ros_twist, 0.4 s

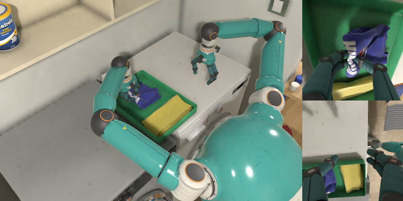R 400 -239 138, 0 0 -100, -100 4 0, 70, tips 0 -44 146, 12 43 147, -12 43 147. L 595 19 52, 2 -25 -97, -2 -97 25, 0, tips 0 8 142, 12 -10 145, -12 -7 144. Base. Camera -133 617 1003, 49 -49 -72, -71 -71 -1

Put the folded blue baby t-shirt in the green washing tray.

right_twist: {linear: {x: 0.000, y: 0.000, z: 0.000}, angular: {x: 0.00, y: 0.00, z: 0.00}}
right_gripper: {position: 0.070}
right_thumb: {thumb_x: 0.000, thumb_y: 0.000, thumb_z: 0.000}
right_index: {index_x: 0.000, index_y: 0.000, index_z: 0.000}
right_middle: {middle_x: 0.000, middle_y: 0.000, middle_z: 0.000}
left_twist: {linear: {x: 0.002, y: 0.016, z: -0.039}, angular: {x: 0.25, y: 0.04, z: 0.00}}
left_gripper: {position: 0.001}
left_thumb: {thumb_x: 0.000, thumb_y: 0.000, thumb_z: 0.000}
left_index: {index_x: 0.000, index_y: 0.000, index_z: 0.000}
left_middle: {middle_x: 0.000, middle_y: 0.000, middle_z: 0.000}
cmd_vel: {linear: {x: 0.000, y: 0.000}, angular: {z: 0.000}}
